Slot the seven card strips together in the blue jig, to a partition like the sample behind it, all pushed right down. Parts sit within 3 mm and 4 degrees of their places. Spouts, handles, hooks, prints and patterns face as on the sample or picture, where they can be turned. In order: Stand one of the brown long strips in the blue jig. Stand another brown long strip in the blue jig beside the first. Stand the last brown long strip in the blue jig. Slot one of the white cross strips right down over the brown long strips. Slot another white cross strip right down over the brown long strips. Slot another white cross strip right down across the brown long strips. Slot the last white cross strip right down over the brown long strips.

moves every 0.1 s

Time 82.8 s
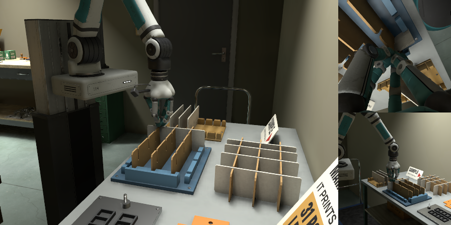C516 R490578489501600500530500595007t500483646i503495649m510506651r498506650l490496648e438438531

hold
Ri495504497
R497510499m493492495r503495497
R497512499
R497514499i495504497m493493495
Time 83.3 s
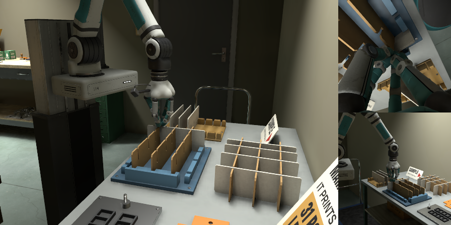C516 R490578490501600500530500595007t500483646i503495649m511505651r499506649l490497648e438438531

Ri495503497r502495497
hold
Rt500502498i496503498r501496497
hold
Ri497502497
R497515500i497502497
R497517500i498502497
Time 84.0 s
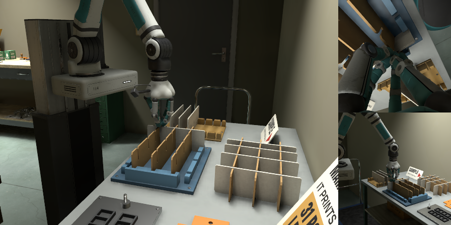C516 R490578490501600500530500595008t500482646i502495649m510504651r498507648l489498648e438439531

R497518499i498502497m494494496r501496498
hold
hold
Ri499501499m493494496
Rt500502499
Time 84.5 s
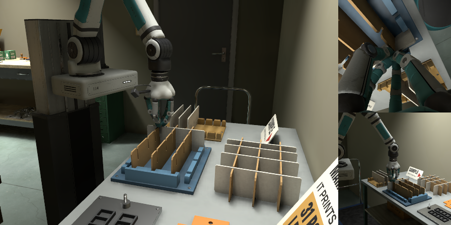C516 R490578489501600500530500595008t500482646i502495647m512504650r500507647l490499647e439439530

Rl503501498
hold
Rr499497500
Rt500502499m493495496
R496517499i499501499
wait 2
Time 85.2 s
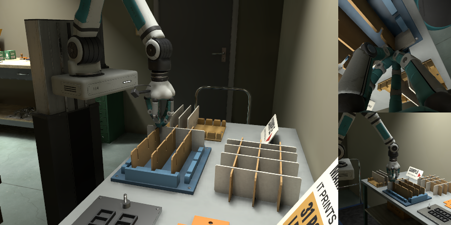C516 R490579490501600500530500595009t500482646i502494647m512503650r500507647l489498647e439439530

Rt500502499i499501499m493495496r498498500
hold
Ri499500499
Rr498498500
Rm493495496
Rm494495496
Ri499501500
Rt500508496i491504496m488489492r502490496l511503495
R495511500t500516491i480509487m479479482r510480487l523506486
R496502500t500522487i473510481m475471474r516473479l531508478
R497492501500502501500t500518490i477509485m478477479r512478484l526506483
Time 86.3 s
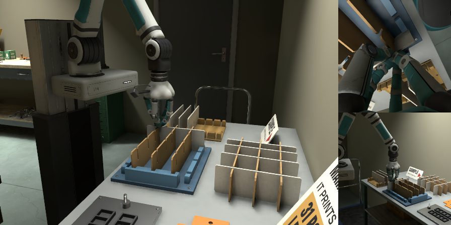C516 R490578490500600500531500595007t500485645i498496646m513499649r504505646l492504646e438439531

R499480503500506501500t500507496i497503495m488494490r500494494l509500493
R500477508499511500500t500494501i520496502m499514498r486511501l490490500
R502483516500516500500t500490502i526494502m504524501r481517502l484486502
R505490522500518500500t500492502i527494505r484514503
R507493523500518500500i518497504m503512501r489507502l492494502
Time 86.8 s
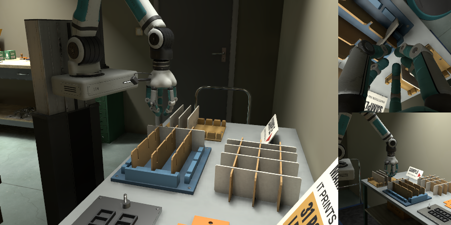C516 R492570497500600499553500585028t500477646i518492646m515515647r490519646l479495646e433435537

R506496523501518500500m500505500
R505498523501518500500i503501500
R505499524501519500500m499501500r499500500l500499500
R506499524500519500500t500501500i500501500m499501500
R506500523500518500500
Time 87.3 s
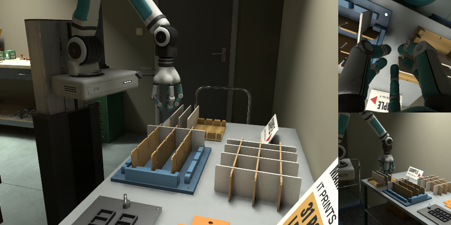C516 R496569510500600500579500562031t500476647i522492647m514518647r486519647l478493647e431434542

R506500523501518500500
R505500524501518499500r500499500
R505500524500518499500
R505500523500518500500
R506500523501519500500
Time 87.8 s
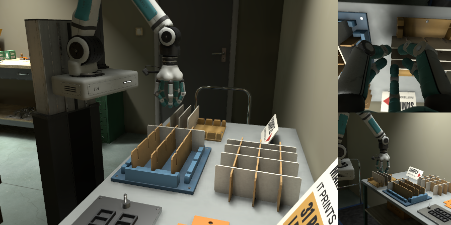C516 R499569522500600500595500532030t500477647i522493647m513519647r486518647l478493647e431434545

R506500523501519500500
R506500524500518500500
R506500524500518500500
R505501523501518499500
R505503522501518499500
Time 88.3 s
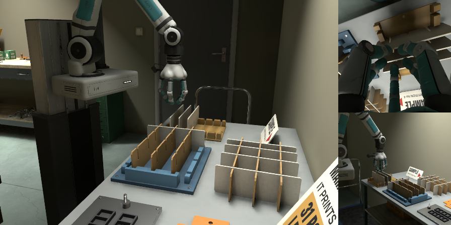C516 R503570535500600500600500499030t500477647i522493647m513519647r486518647l478493647e433434548

R505505522500518500500
R505509521500518500500
R505513517500518500500
R502514510500514500500
R500513504
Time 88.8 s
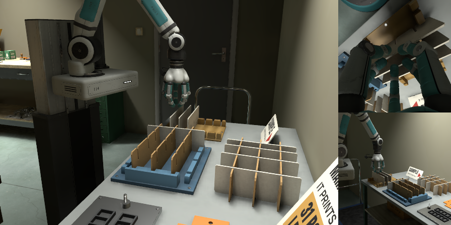C516 R506576544499600499595500470030t500477647i522493647m513519647r486518647l478493647e439436550

R499510501501502499500
hold
hold
R498500499
R498508499500499500500
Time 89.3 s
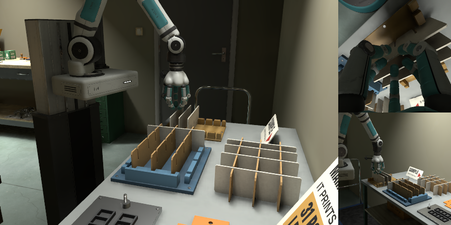C516 R506578544500600500595500470030t500477647i522493647m513519647r486518647l478493647e441437550

R499516499
R499515500
R499509500
hold
hold
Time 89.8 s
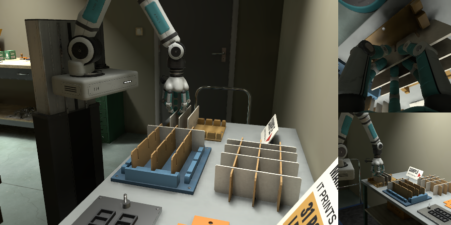C516 R506584544500600500595500470030t500477647i522493647m513519647r486518647l478493647e446439549

Rt500502500i498501500m499498500r502498500l502501500
Rt500505500i495502500m497496500r504496500l505502500
Rt500505500i495502500m497496500r504495500
Rt500505500i495502500m497496500r504495500l505502500
Rt500505500i494502500m497496500r504495500l506502500
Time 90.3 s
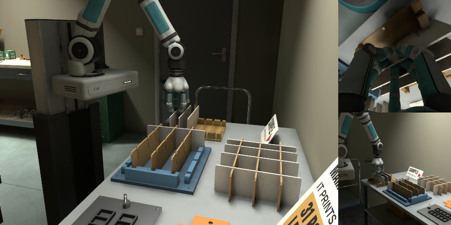C516 R506584544500600500595500470019t500483647i517495647m510515647r490514647l483495647e446439549

Rt500505500i494502500m497496500r504495500l506502500
Rt500505500i494502499m497495500r501499499l506502499
Rt500505500i493502499m499499500l507502499
Rt500505500i493503499m500499499l507503499
Rt500506500i493503499r500499499l507503499
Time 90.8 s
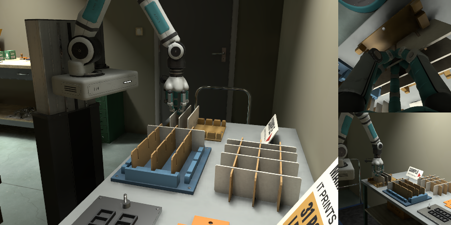C516 R506584544500600500595500470013t500489647i512496649m509513648r491514647l488496649e446439549

Rt500506499i491503501m500499499l509503501
Rt500503498i491503499m498496498r502496498l509503499
Rt500504497i491503494m496493497r504493497l508503494
R499496499
R499489499i493502492l507502493
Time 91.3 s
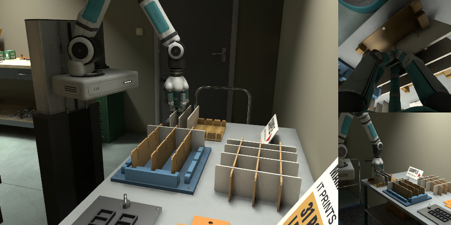C516 R506583544500600500595500470010t500491647i510497650m508513647r492513647l490497649e445438549

R499478500m497494497
R499468500t500504498r503495497
R499462500i493503495l507503495
R499461500
R499466500t500503497
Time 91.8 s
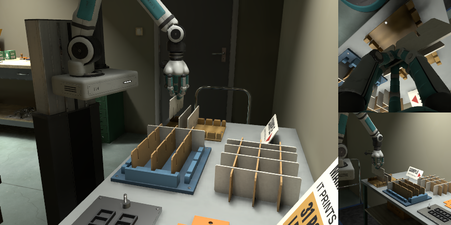C516 R506565544500600500595500470010t500491647i511496648m508512647r492512647l489496648e432434551

R499475499
R499487499t500503498l506503496
R499495499i494504496
Rl506504496
hold
R499499499500499500500t500503498
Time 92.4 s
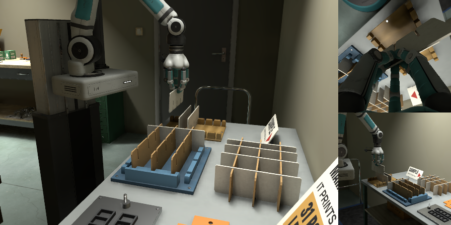C516 R506560544500600500595500470010t500491646i511496648m508512647r492512647l489496648e427433551

R499494496500495500500
R498488490500491500500
R497487480500486499500l505504496
R496490472500482499500i495504496
R496494468500481500500
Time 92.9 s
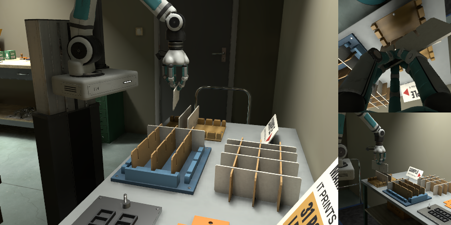C516 R505556536501600500599499490010t500490646i510496648m508512647r492512647l489496647e424432550

R497497467500480500500l505504497
R497499466500480500500
R496499466499480499500
R496499467499480499500
R496498467500480499500t500502498i495505497
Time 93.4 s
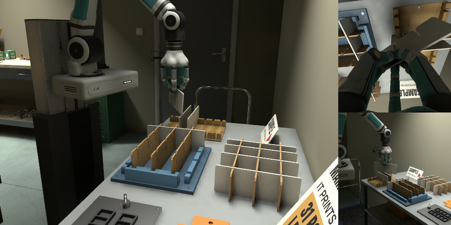C516 R504555519501600501597498526010t500491646i511496648m508512647r492512647l489496648e425433547

R496499467500480500500
R496499467500481500500
R496499467500481500500l504505497
R497498467500480499500
R496499467500480499500i496505496
